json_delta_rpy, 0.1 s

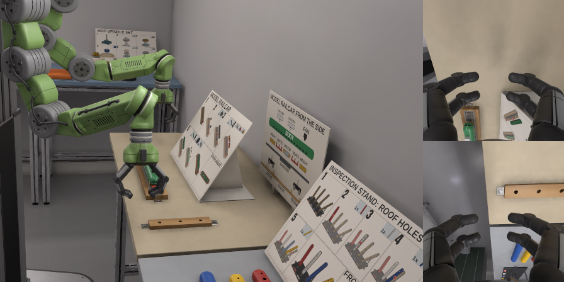R 455 -397 104, 7 -25 -97, 96 26 0, 46, tips 18 -31 131, 18 31 131, -18 31 131, -18 -31 131. L 438 289 98, 1 0 -100, 96 27 1, 45, tips 18 31 131, 18 -31 130, -18 -31 131, -18 30 130. Base. Camera 589 -1543 681, 3 94 -33, 100 0 9

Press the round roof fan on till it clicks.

{"done": true}
